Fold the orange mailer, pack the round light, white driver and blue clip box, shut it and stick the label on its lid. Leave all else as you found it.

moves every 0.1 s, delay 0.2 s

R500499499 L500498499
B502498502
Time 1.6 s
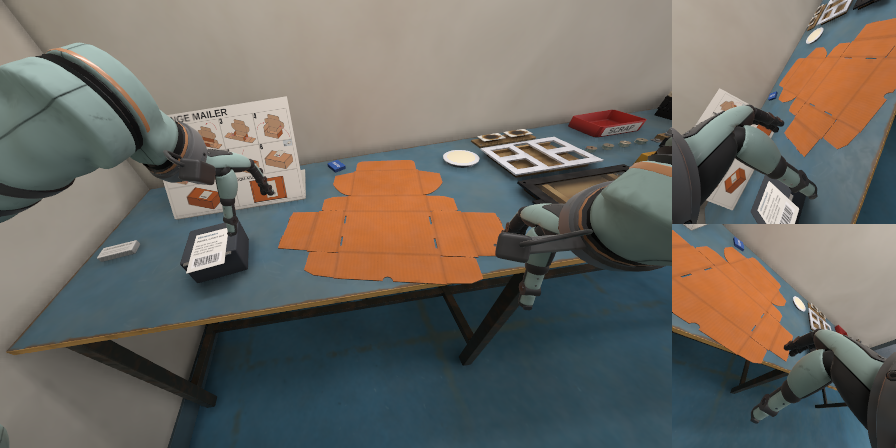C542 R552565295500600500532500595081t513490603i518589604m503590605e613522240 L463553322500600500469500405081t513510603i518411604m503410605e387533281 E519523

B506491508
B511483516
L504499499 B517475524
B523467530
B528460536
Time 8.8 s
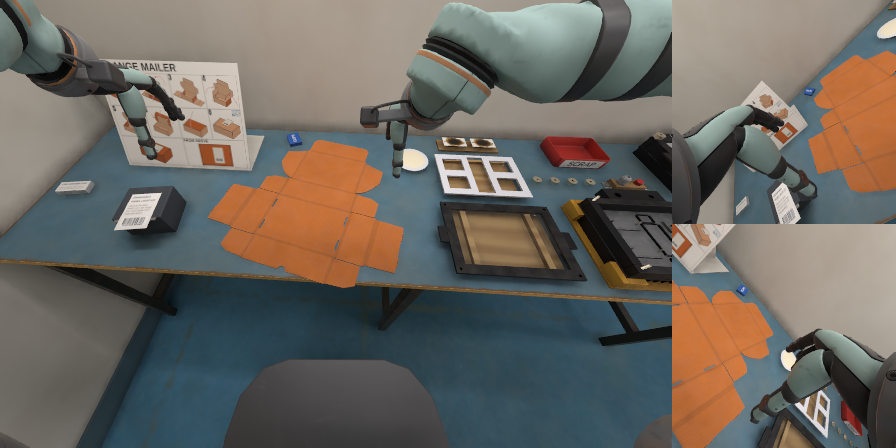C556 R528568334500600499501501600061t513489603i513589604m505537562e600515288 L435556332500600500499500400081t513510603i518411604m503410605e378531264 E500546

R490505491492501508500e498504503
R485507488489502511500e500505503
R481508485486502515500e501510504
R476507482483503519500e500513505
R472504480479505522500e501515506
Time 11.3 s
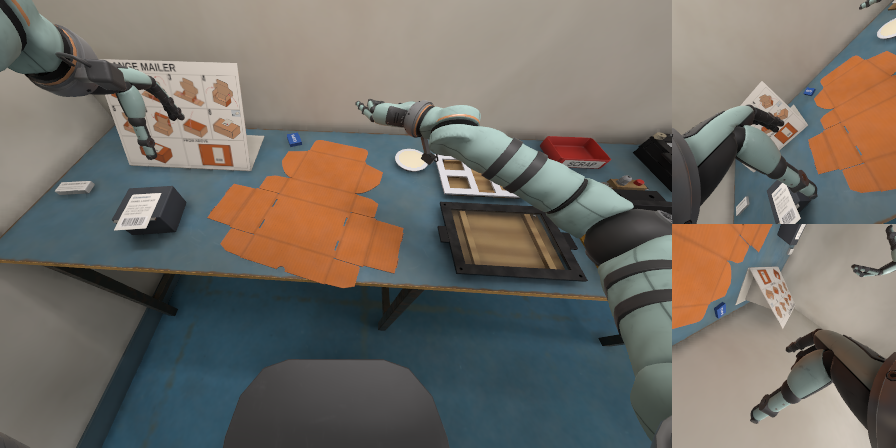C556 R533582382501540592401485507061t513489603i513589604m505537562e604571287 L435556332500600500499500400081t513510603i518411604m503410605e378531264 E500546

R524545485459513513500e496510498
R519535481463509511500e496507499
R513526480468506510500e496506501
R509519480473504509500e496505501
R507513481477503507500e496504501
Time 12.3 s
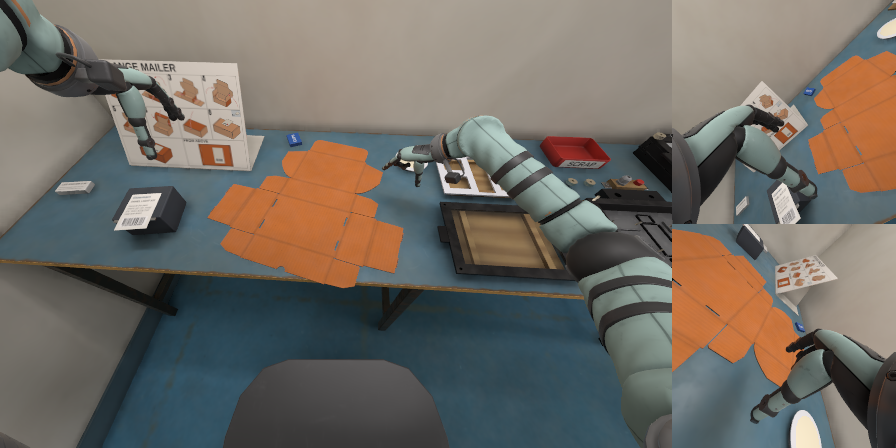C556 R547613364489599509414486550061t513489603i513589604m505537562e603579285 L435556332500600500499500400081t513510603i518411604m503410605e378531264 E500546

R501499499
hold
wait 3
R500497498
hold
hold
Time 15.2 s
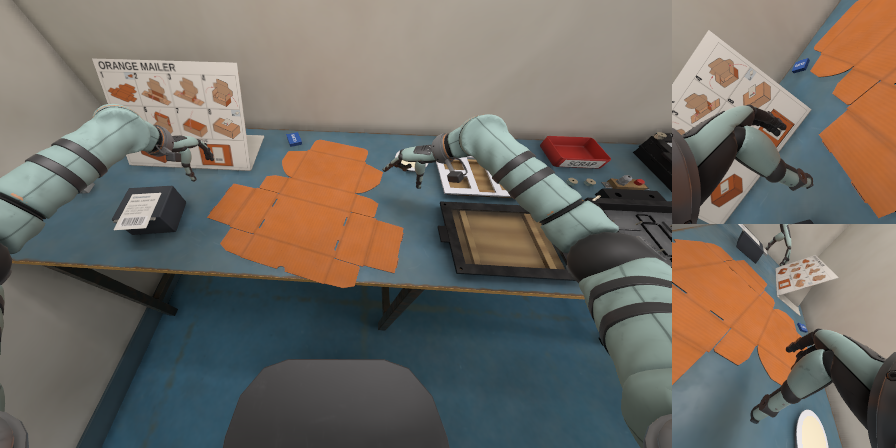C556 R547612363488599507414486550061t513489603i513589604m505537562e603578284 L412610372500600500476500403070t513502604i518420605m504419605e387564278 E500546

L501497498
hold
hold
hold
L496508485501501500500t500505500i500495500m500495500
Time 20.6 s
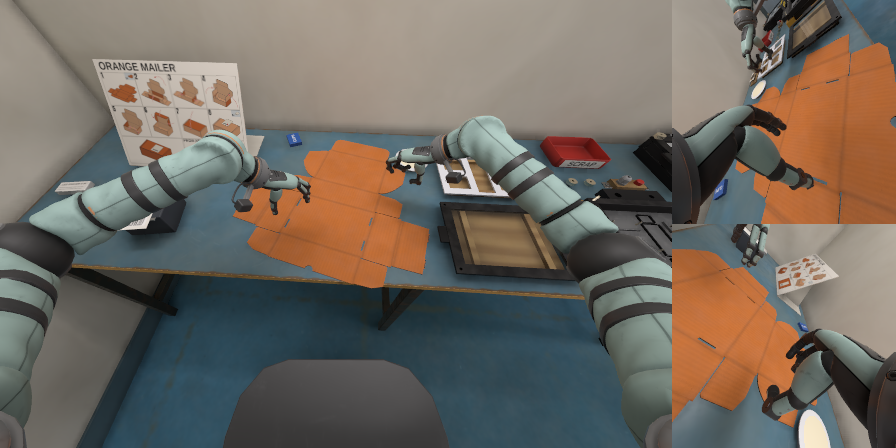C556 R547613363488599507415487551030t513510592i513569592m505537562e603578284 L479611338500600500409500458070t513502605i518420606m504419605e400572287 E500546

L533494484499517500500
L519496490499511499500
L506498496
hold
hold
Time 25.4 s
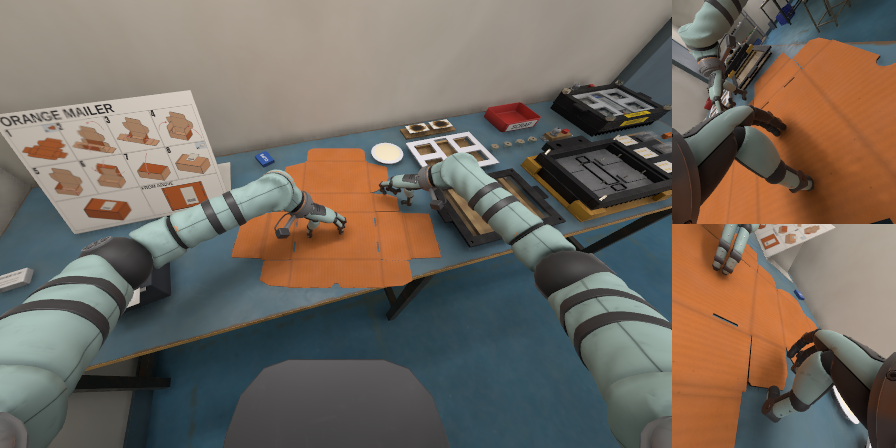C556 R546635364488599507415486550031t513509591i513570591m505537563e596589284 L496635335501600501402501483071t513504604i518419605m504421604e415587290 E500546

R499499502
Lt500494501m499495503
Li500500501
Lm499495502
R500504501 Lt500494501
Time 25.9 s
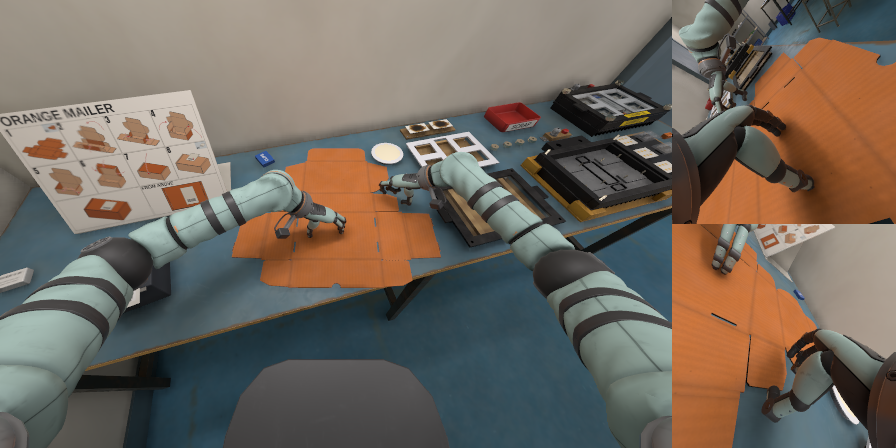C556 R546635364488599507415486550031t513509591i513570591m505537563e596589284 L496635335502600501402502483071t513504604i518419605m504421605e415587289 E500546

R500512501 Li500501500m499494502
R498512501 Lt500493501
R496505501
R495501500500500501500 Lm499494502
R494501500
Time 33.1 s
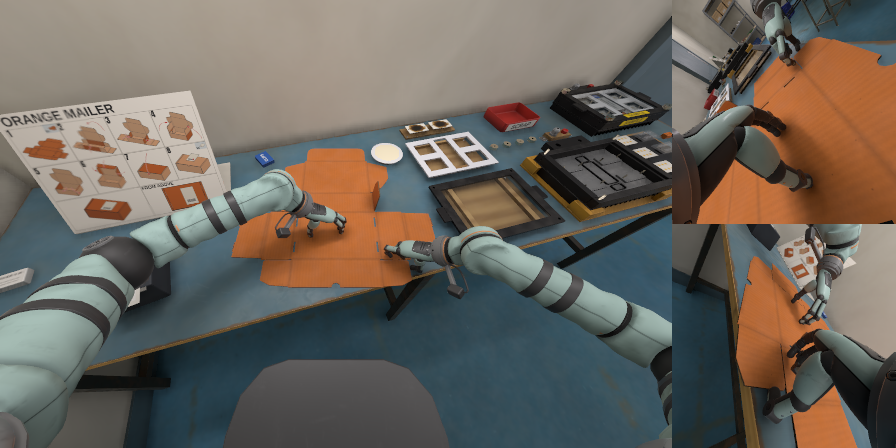C556 R543638314487599507415485550033t511508591i513570591m505537563e622590252 L496635336500600501402501483068t513502604i517420605m504422604e415587290 E500546

R496495501500500505500t503502500
R497493500500500506500t503503499
R496489500500500508500t503504499
R495487500500500511500
R495484500500500515500t504505498e502503490
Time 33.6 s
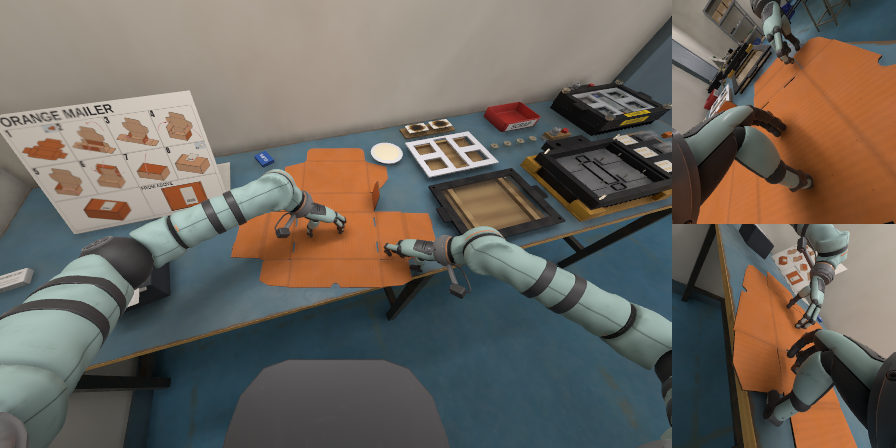C556 R543636314479597507416478550034t511507592i513570591m505537563e623589250 L496635336501600501402501483069t513502604i518420605m504422604e414587290 E500546

R494482501500500518500e500507487
R492482501500501519500t504505498
R490483501500501518500
R488485501500500517500
R486487501500500515500
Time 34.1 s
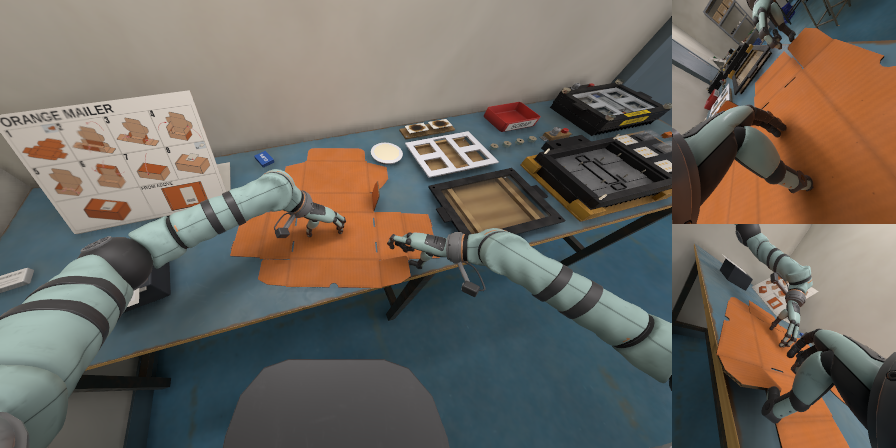C556 R540626314452587507426455550030t513510591i513570591m505537563e623592244 L495635336501600501402501483069t512503604i517421605m504423604e414587290 E500546

R483489501500501511500
R480490501500501506500t500499500
R478493501500500500500t499497500
R478497501500500494500
R477501501500500488500t498496500
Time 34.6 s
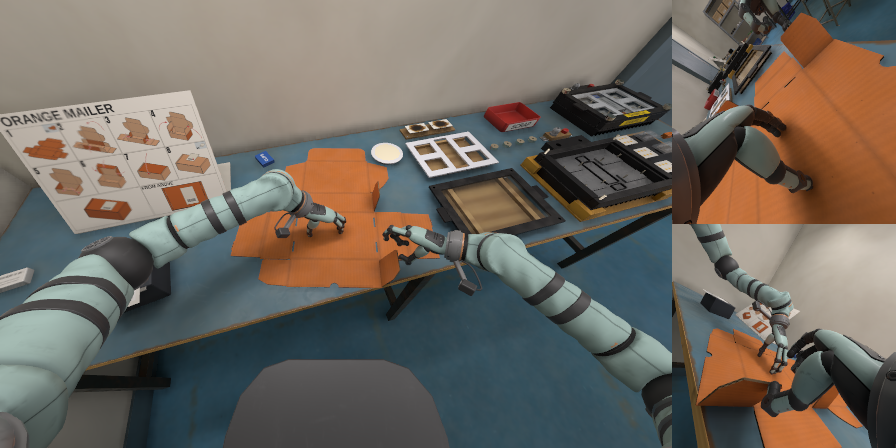C556 R533619314437577507436442550028t515513590i513570591m505537563e620596245 L496635336501600501402501483069t512503604i517420605m504422604e415587290 E500546

R477505500500500484500
R476508499500500482500t499497500
R475511500500500482500t499498500
R476513501500500483500
R478515502500500484500
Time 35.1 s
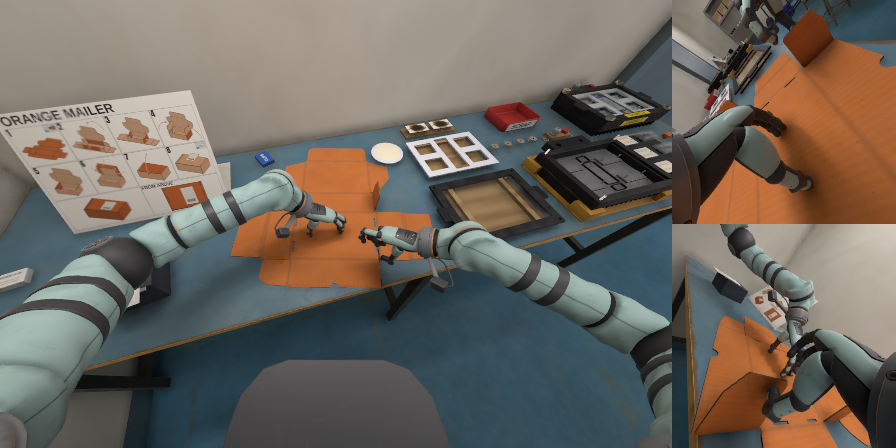C556 R521623313459591507422461550032t513509591i513570591m505537563e616592260 L496635336501600501402501483069t512503604i518420605m504422604e415587290 E500546

R481517502500501486500
R483518501500501488500
R487518500500500491500
R491517500500500494500
R496511500t501501499
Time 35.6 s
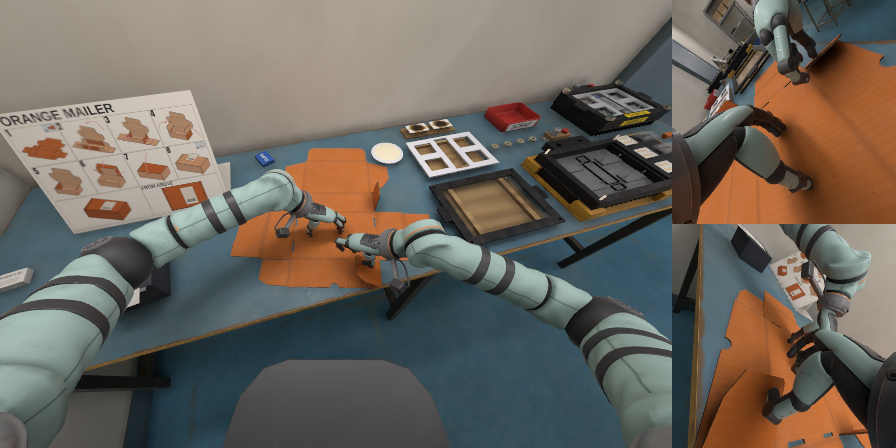C556 R511632314484599507415483550033t512508591i513570591m505537563e603599269 L496635335501600501402501483069t512503604i518420605m504422604e415587290 E500546

R500502500
R506490500500500502500
R513476501500500505500
R522470501500500507500
R530473500500500508500
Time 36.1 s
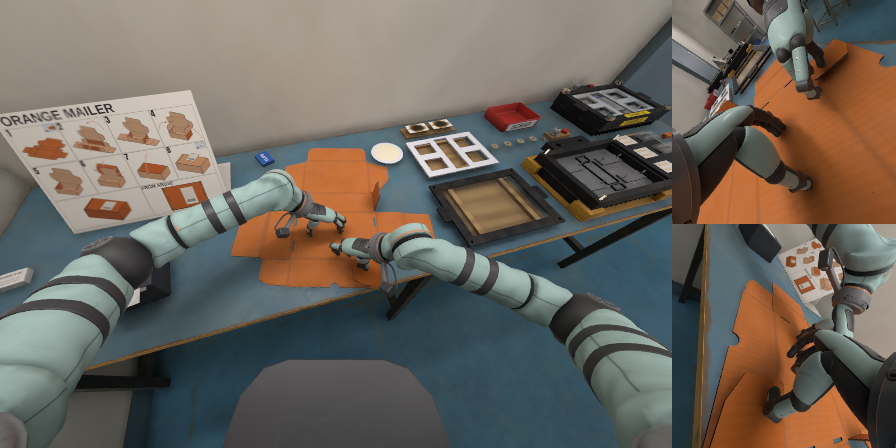C556 R512632314486599507415485550031t513510591i513570591m505537563e605597269 L496635335501600501402501483069t512503604i518420605m504422604e415587290 E500546

R537480500
R541486501t500499500
R541487505500500497500
R541488510499500493500
R540495519499500494500
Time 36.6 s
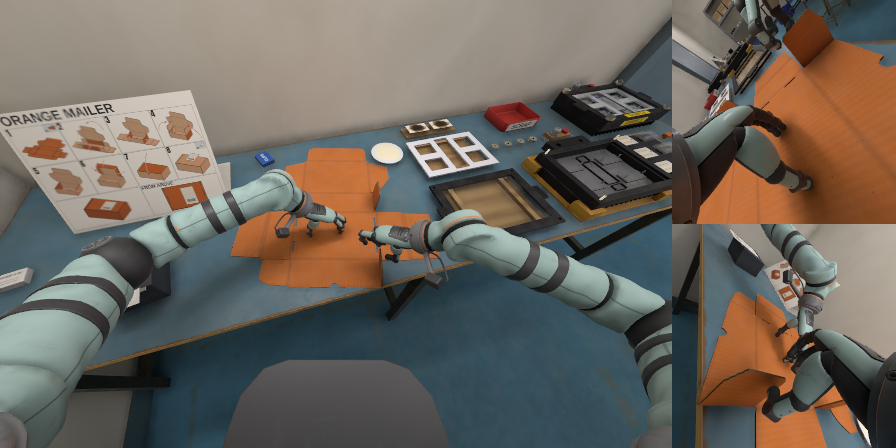C556 R530621314479597508416478550031t513509591i513570591m505537563e623581261 L496635335501600501401501483069t512503604i518420605m504422604e415587290 E500546

R540504527500499497500e508485495
R540508530500500498500e504494496
R539510531500500498500
R537512530500500498500
R534515528
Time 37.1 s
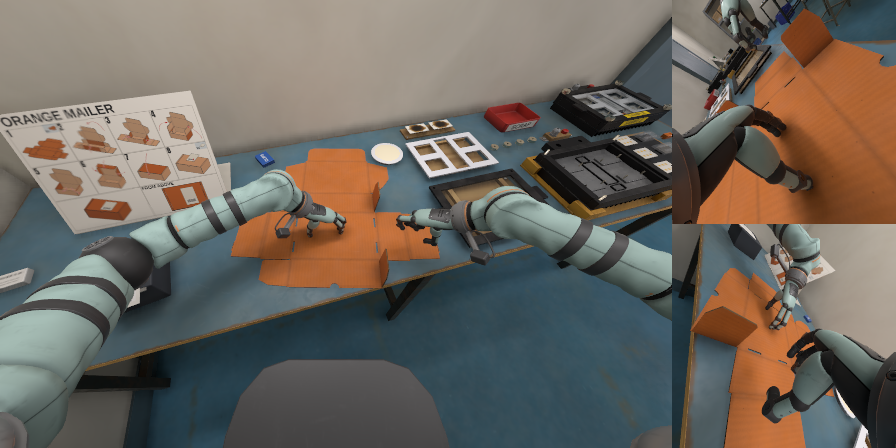C556 R553621326486599507415484550032t513509591i513570591m505537563e627573259 L496635336501600501402501483069t512503604i518420605m504422604e415587290 E500546

R525525520
R513533511500500498500
R505523505
hold
hold
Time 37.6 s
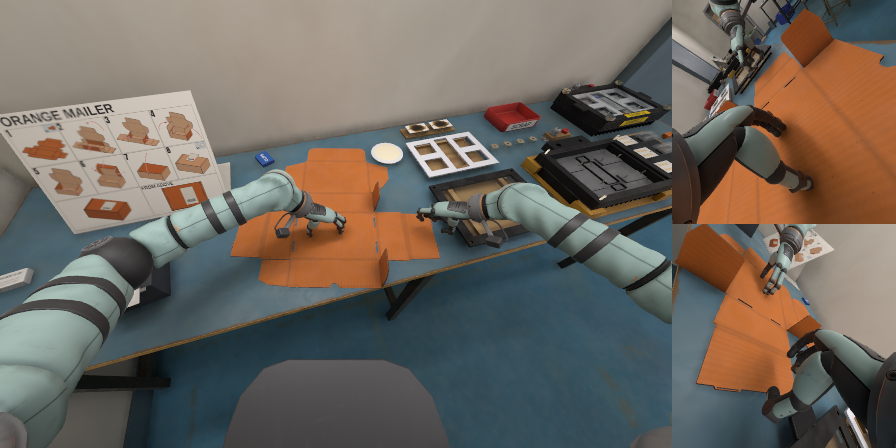C556 R567634337488599507414486550032t513509591i513570591m505537563e624580260 L496635335501600501401501483069t512503604i518420605m504422604e415587290 E500546

hold
R498508498500501500500
R496516497
R494511498500501501500
R494503500
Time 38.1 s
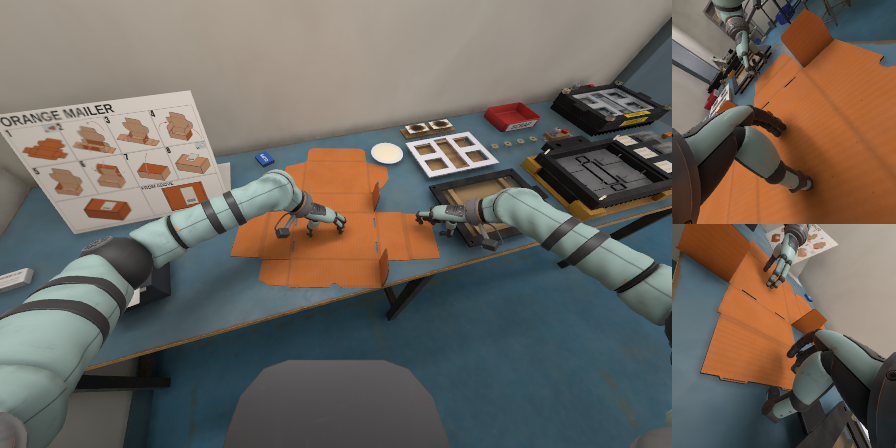C556 R567637336488599507415486550032t513509591i513570591m505537563e623582260 L496635335501600501402501483069t512503604i518420605m504422604e415587290 E500546

R493502500500500501500
R492501500500500502500t501500500
R494499501500500503500
R496497501500500505500t502501500
R497495501500500505500t503502500
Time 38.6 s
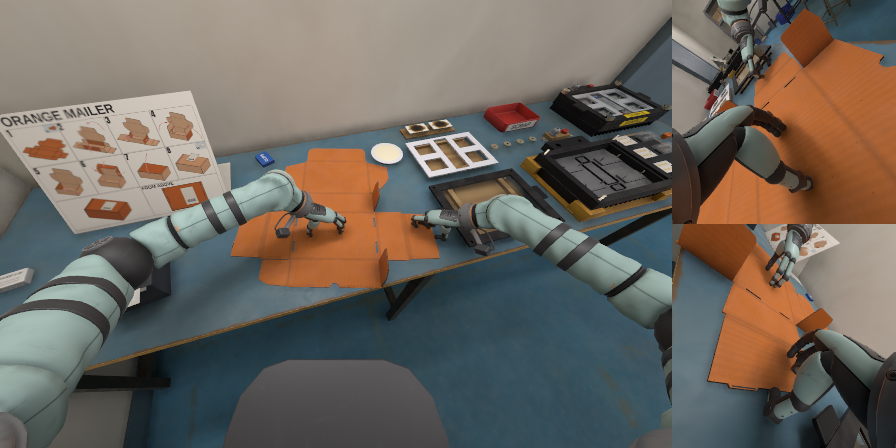C556 R565638336487599507415485551033t511508591i513570591m505537563e622583260 L496635336501600501402501483069t512503604i517420605m504423604e415587290 E500546

R497492500500500505500
R496489500500500508500t503503499
R496486500500501511500
R494483501500501515500
R492481501500500518500t505504498
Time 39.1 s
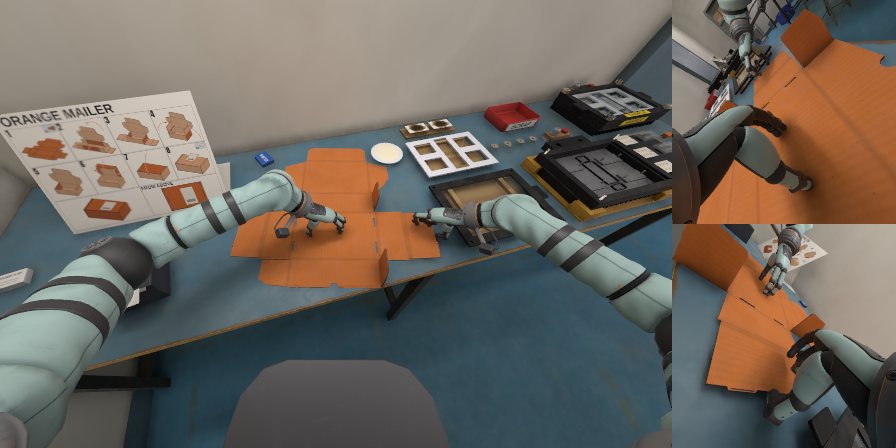C556 R564634336475597507417475551033t511507592i513570591m505537563e622584257 L496635335501600501402501483069t512504604i518421605m504423604e414587290 E500546

R491481500500500519500
R488482500500500519500t505505498
R485483501500500517500t505504499
R483486501500501515500
R482488501500501511500t503500500
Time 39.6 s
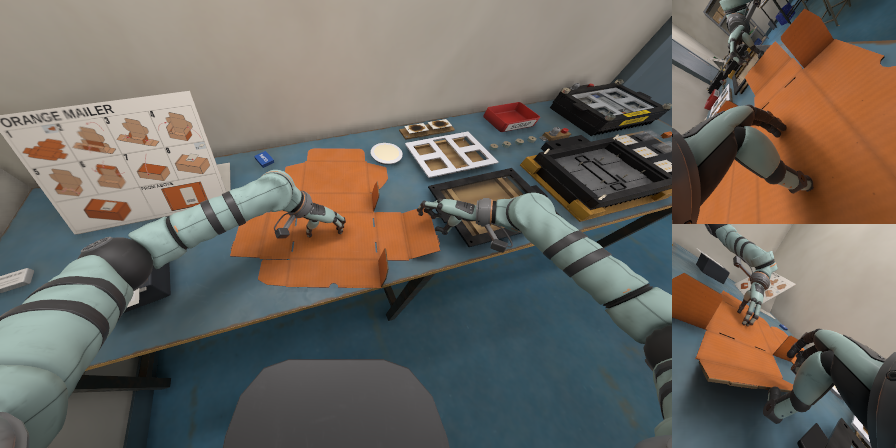C556 R561623336446584508429450550029t513511590i513570591m505537563e620590255 L495635336501600501402501483069t512504604i517421605m504423604e414587290 E500546

R484492500500500506500t502498500
R500504500500500498500t501497500
R516519500500500491500t501497500
R518534500500500489500t500496500
R511542500500500489500t499495501e496505500
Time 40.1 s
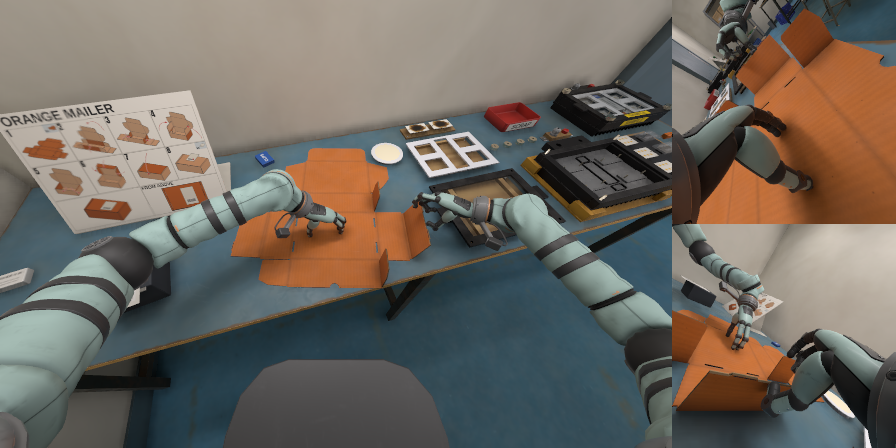C556 R558621336440580508434445551028t515513590i513570591m505537563e619591254 L496635336501600501402501483069t512503604i518420605m504422604e415587290 E500546

R500532500e496506501
R493514500500501498500t502498500e497505499
hold
Rt504502499
R495500500500501500500t505503499
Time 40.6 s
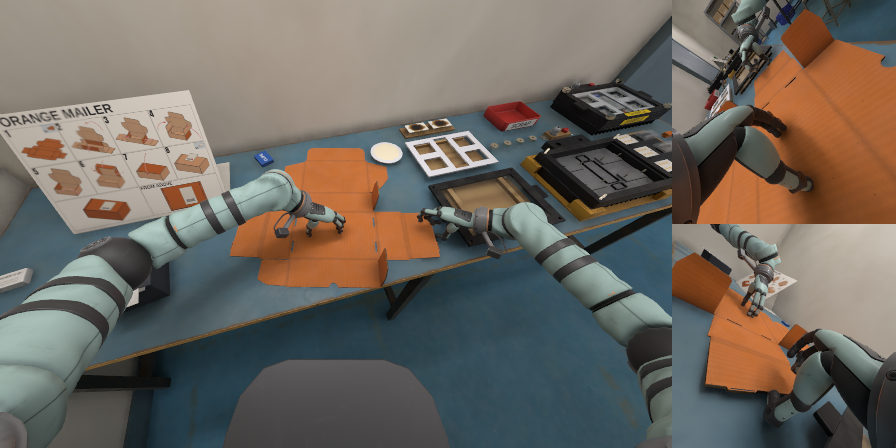C556 R564634336451587508427454550035t510505591i513570591m505537563e618592254 L495635335501600501402501483069t512504604i518421605m504423604e414587289 E500546

R495501501500501494500t506504499
R496502500500500487500t506504499
R497502500499500484500t506505499
R498502500499501483500
R499502500500501482500t505503499
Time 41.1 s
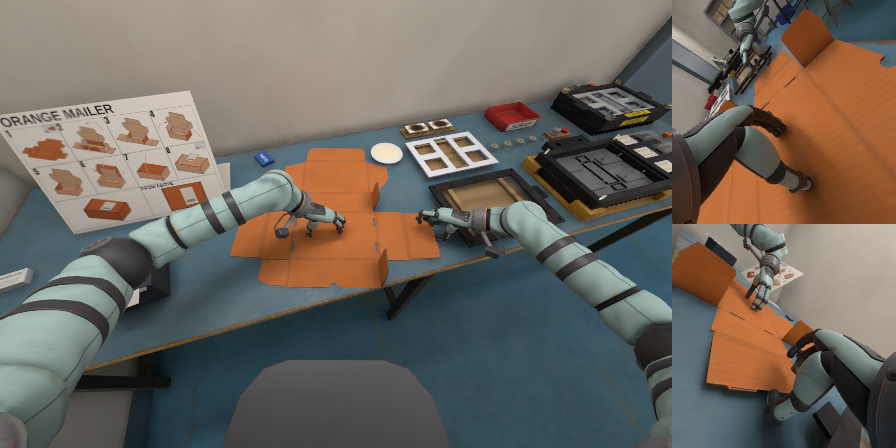C556 R565635336463593508421465550033t512508591i513570591m505537563e621587256 L495635335501600501402501483069t512503604i518421605m504423604e414587290 E500546

R499503500500500484500
R499505500500500490500
R498507500t501500499
R496504501500501500500t497498500
R494502501i499500500
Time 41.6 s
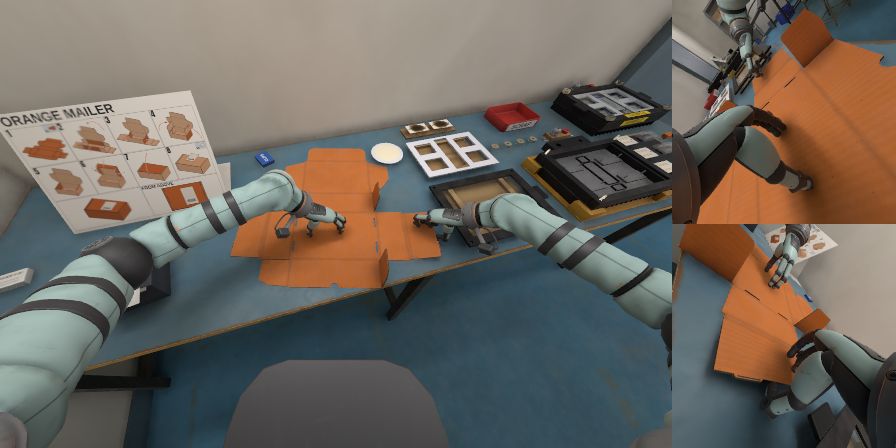C556 R566638336488599507415486551029t517511590i513569591m505537563e623581260 L496635335501600501401501483069t512503604i518420605m504422604e415587290 E500546

R493501500500500501500t496498500
R493501500t497498500
R495499501500500503500
R498496501500500505500
R499494501500500505500t500499500
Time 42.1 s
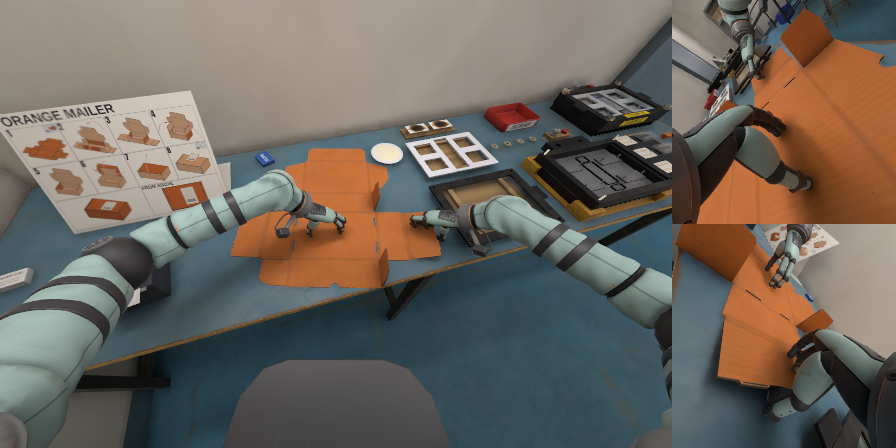C556 R563638336486599508416484551031t512509591i513569591m505537563e622583260 L496635336501600501402501483069t512503604i517420605m504422604e415587290 E500546

R499493500500500505500
R499490500500500507500t501500500
R499486501500500510500
R498484501500500514500
R496483500500500517500
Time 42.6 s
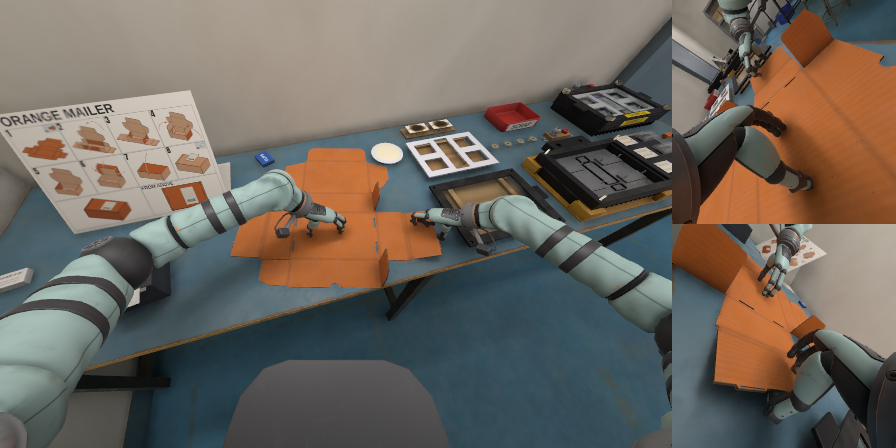C556 R563634336475596508418474551032t512509591i513569591m505537563e623584258 L496635335501600501401501483069t512503604i518420605m504422604e415587290 E500546

R494481500500500518500
R493481501500500518500
R491483501500500517500
R488484500500500514500t500501500
R486486500500500510500
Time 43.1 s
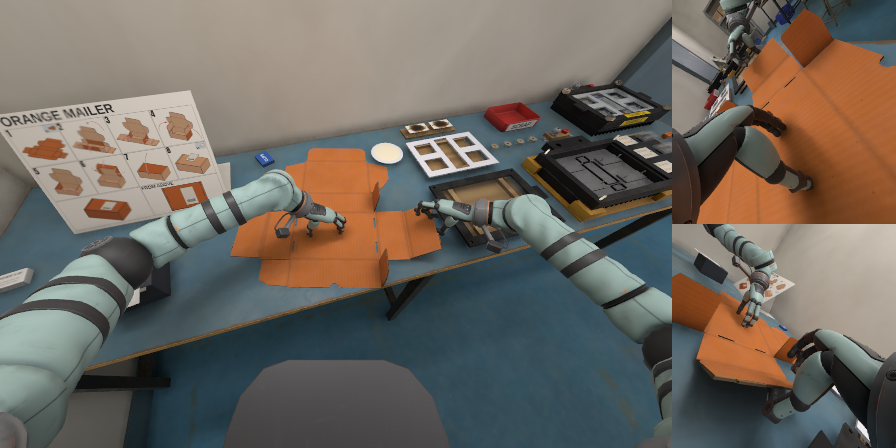C556 R559623336443582508432447551032t513509591i513569591m505537563e620591254 L496635335501600501401501483069t512503604i518420605m504422604e415587290 E500546

R487491501e498502503
R501504501500500497500e503496502
R517518500500500490500t501500500e505493500
R520532500500500488500e501498500
R514539500500500489500
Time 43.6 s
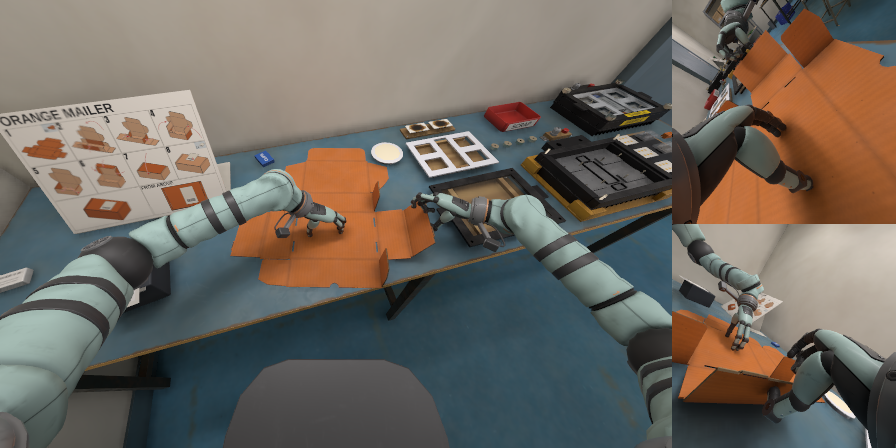C556 R557621336439579508434444551031t512509591i513569591m505537563e620591254 L496635335501600501401501483069t512503604i518420605m504422604e415587290 E500546

R506525500499500493500
R501508500
R500501501500500499500
hold
hold
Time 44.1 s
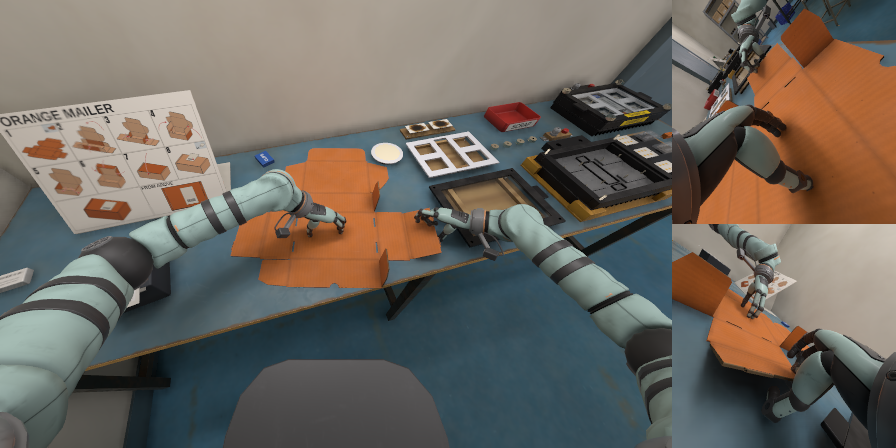C556 R562634336450586508428453551031t513509591i513569591m505537563e619593254 L496635335501600501401501483069t512503604i518420605m504422604e415587290 E500546

hold
hold
hold
R500499500
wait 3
R494499501
R489496501500500501500
R488485501500500506500
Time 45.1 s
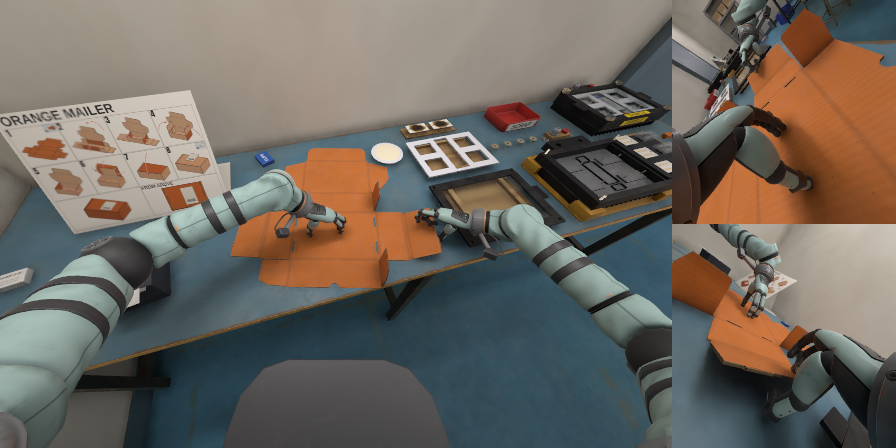C556 R562634336450586508428453551031t513509591i513569591m505537563e618593255 L496635335501600501402501483069t512503604i518420605m504422604e415587290 E500546

R490476500500500512500
R489478500500500513500
R486481501500500510500
R480476501500500508500
R474471501500500506500
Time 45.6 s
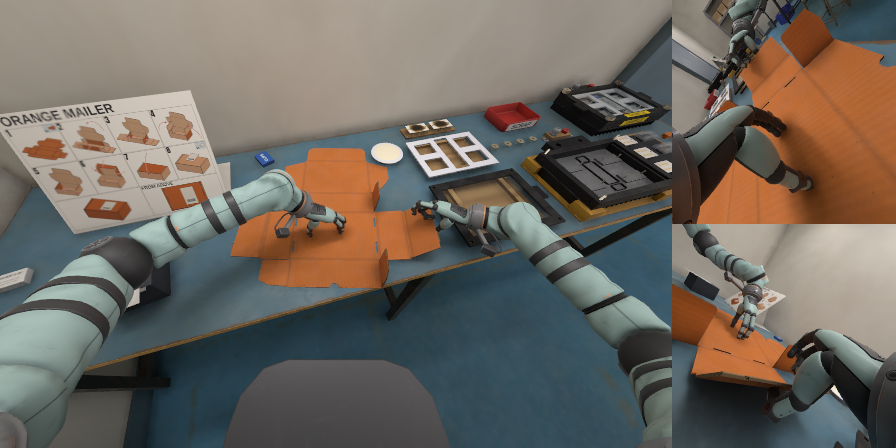C556 R555624336436576508437442551031t513509591i513569591m505537563e617595254 L496635335501600501402501483069t512503604i518420605m504422604e415587290 E500546

R470471501500500504500
R467474501e500493511
R465479501500500502500e498494513
R464484501t503503499e495495515
R464489501500501499500e494493518
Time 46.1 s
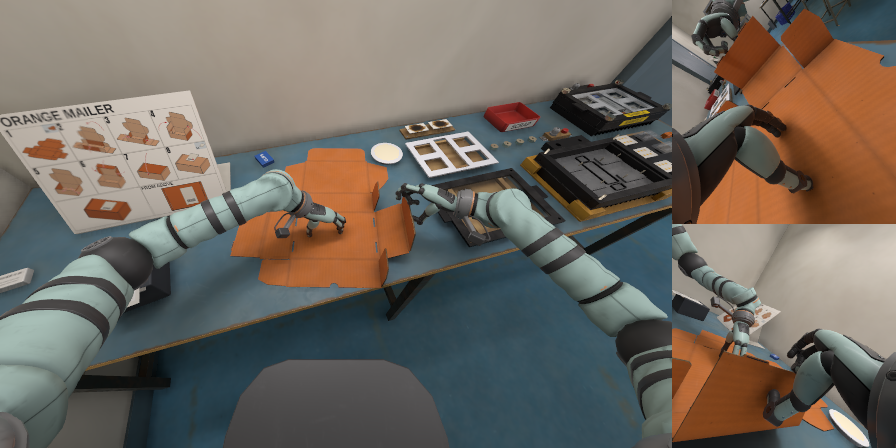C556 R539609336431572508440438550032t512508591i513569591m505537563e617592259 L496635336501600501402501483069t512503604i517421605m504423604e415587290 E500546

R463493501500501496500t501501499
R462498501500500495500
R462503501500500494500
R464508501500500492500
R471510501500500492500
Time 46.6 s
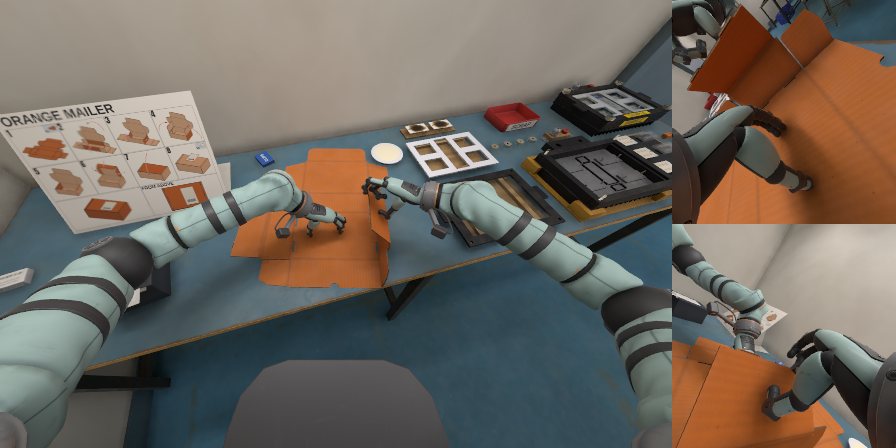C556 R519607337437577508436442551030t514510591i513569591m505537563e613586271 L496635336501600501402501483069t512503604i518420605m504422604e415587290 E500546

R494502501
R517493500500500501500t499499500
R527489499500500503500t499498500
R529489500500500504500
R536495501500500504500
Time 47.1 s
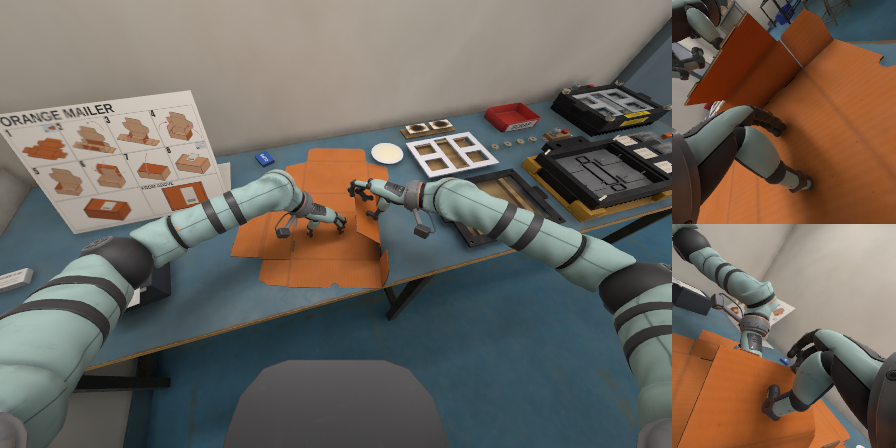C556 R521606337440579509434445551031t513510591i513569591m505537563e614582273 L496635335501600501401501483069t512503604i518420605m504422604e415587290 E500546

R545502500500500504500
R548509500
R548513500
R546514500e509502482
R543513500499500498500
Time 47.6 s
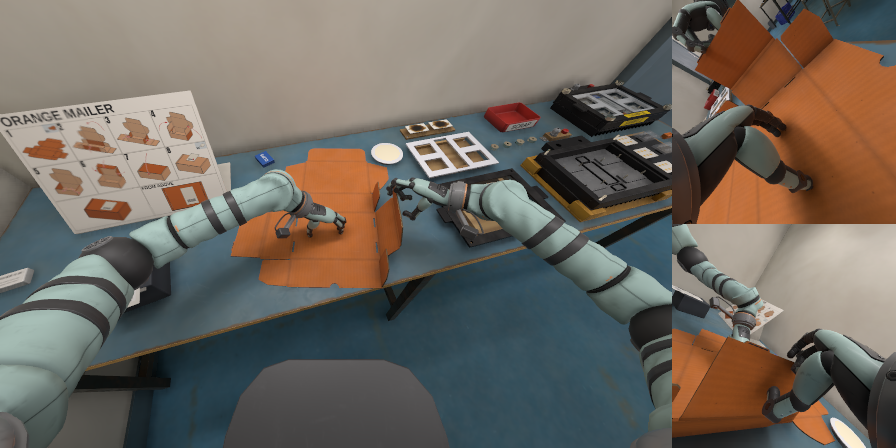C556 R543609336436577509437441550032t513509591i513569591m505537563e620587259 L496635336501600501402501483069t512503604i518420605m504422604e415587290 E500546

R543506498500499497500
R544499493500498497500e507499484
R543497486502497499500e502509479
R539498482503495501500e498514479
R523500487e498510488
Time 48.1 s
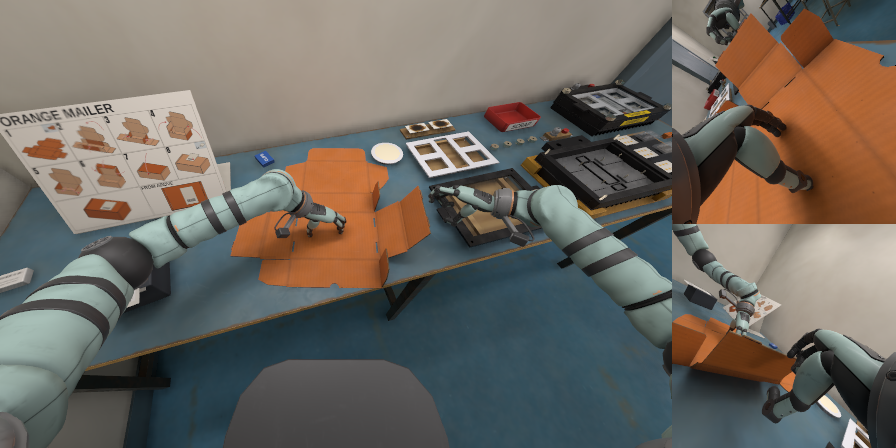C556 R568611332438578508434443548032t513509591i513569591m505537563e624588249 L496635335501600501401501483069t512503604i518420605m504422604e415587290 E500546

R507500496
hold
hold
R481487506 L497503498t501498501i500500501
R464474511 L495492500t501499501i500499500m499496501
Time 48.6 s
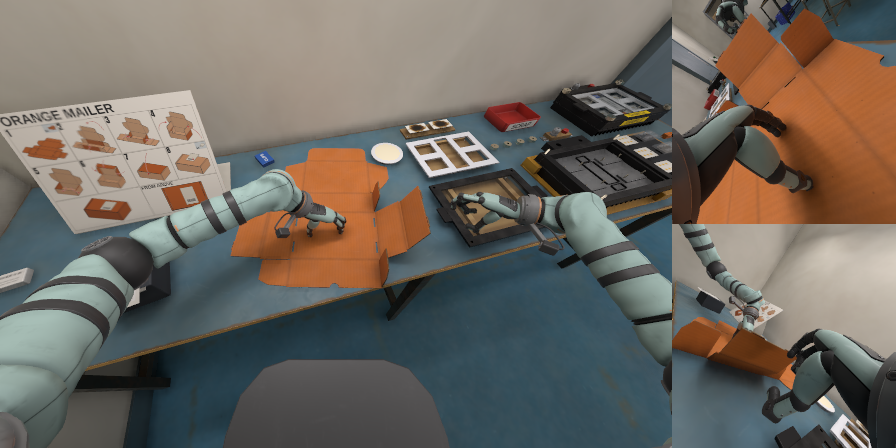C556 R574611329437578508433441545032t513509591i513569591m505537563e624590246 L496635335501600501402501483069t512503604i518420605m504422604e415587290 E500546

R458471511 L486479507t501502500i500498500m500496501
R460473508501499498500 L476468514t500503500i500497500m500497500
R464480504501496492500 L472465517i500497500
R467489502501494486500 L473468517m500498500
R469494502501493483500 L483481510m500499500
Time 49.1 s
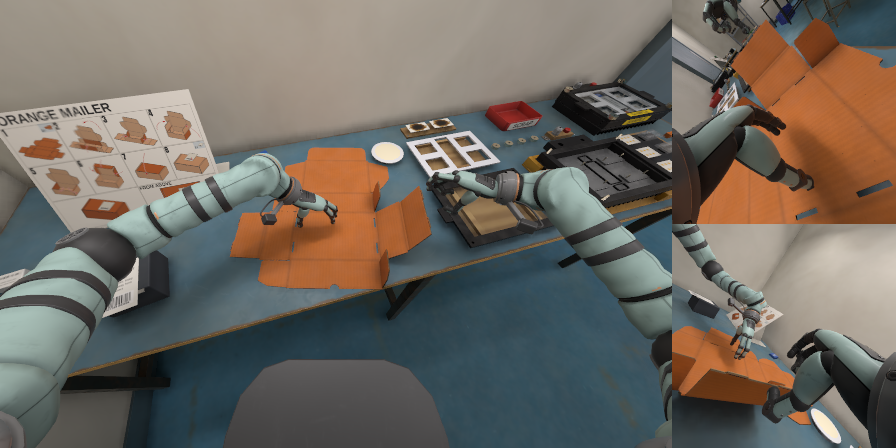C556 R554599333442581506428445543032t513509591i513569591m505537563e622585256 L487624340500600500401500483075t513504604i518417605m504417605e409579290 E500546

R470495502501493483500 L495493503
R471496502501493483500
R473496501501493484500
R483497500500496490500
hold
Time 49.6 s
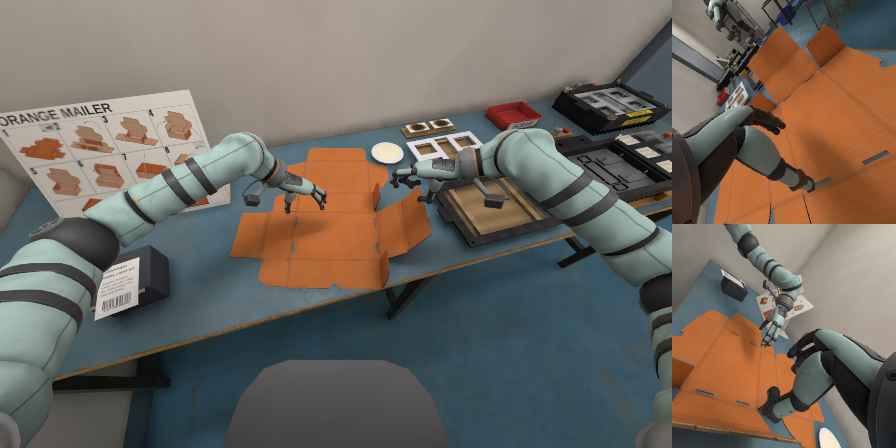C556 R539597335470595501409471531032t513509591i513569591m505537563e617574273 L483619343500600500401500483076t512505605i518417605m504416605e407576290 E500546

hold
L500499499
hold
hold
R499499498 L499500499
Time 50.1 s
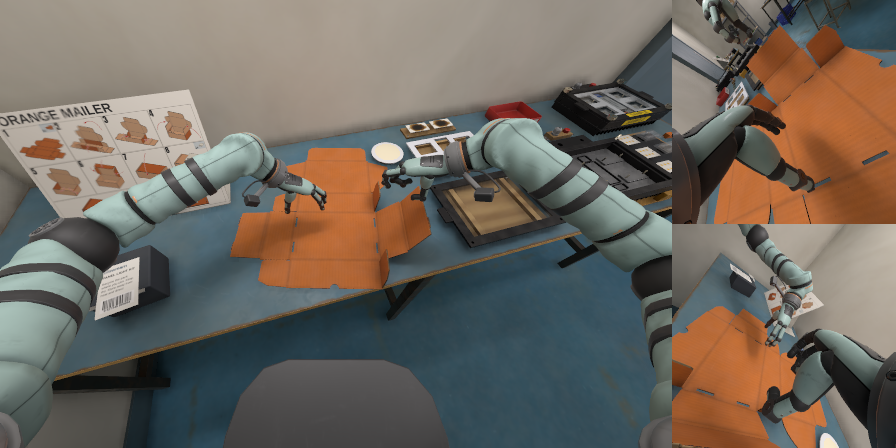C556 R538597335473596500408474530032t513509591i513569591m505537563e617573274 L483619343500600500401500483076t512505605i518417605m504416605e407576290 E500546

hold
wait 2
Lm500501500
Lt500502500i499498500m500512499
Lt500503499i497496499m500535486
Lt500505499i496496499m501543467
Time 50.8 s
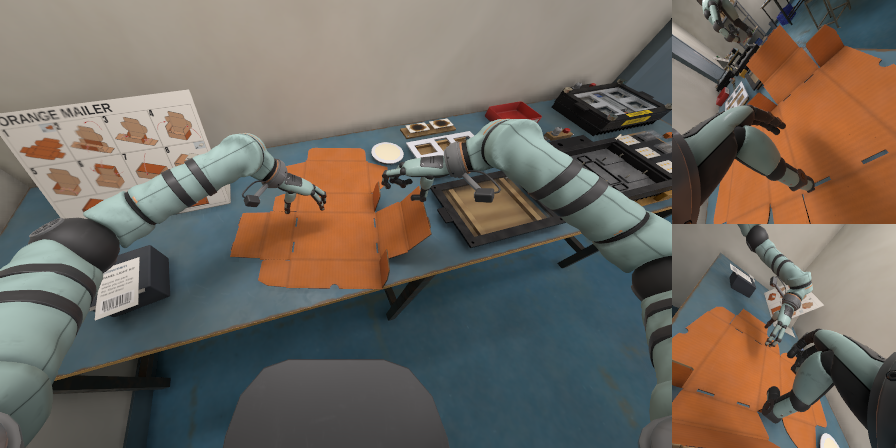C556 R537597335473596500408474530032t513509591i513569591m505537563e617573274 L483619343500600500401500483076t512505605i518416605m504417605e407576290 E500546

Li496497499m502532461
Lm502514471
hold
Lm500501495
hold
